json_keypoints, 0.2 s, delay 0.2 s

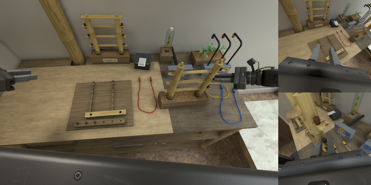R 598 -369 242, 31 82 -48, 94 -34 3, 17. L 424 454 396, 69 -38 -62, -48 -88 0, 31. Base. Head 5 57. Camera 120 6 796, 54 4 -84, 8 -100 0
{"right": {"points": [561.3, -467.8, 299.2, 581.1, -362.7, 241.7, 615.5, -375.1, 242.7]}, "left": {"points": [340.7, 498.9, 470.0, 411.6, 431.5, 396.0, 435.7, 475.9, 395.9]}, "base": [0.0, 0.0, 0.000], "head": [0.081, 0.999]}

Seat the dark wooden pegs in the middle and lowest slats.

{"right": {"points": [531.4, -486.8, 309.1, 551.3, -381.8, 251.5, 585.6, -394.1, 252.5]}, "left": {"points": [340.6, 498.8, 470.0, 411.5, 431.4, 396.1, 435.6, 475.8, 395.9]}}
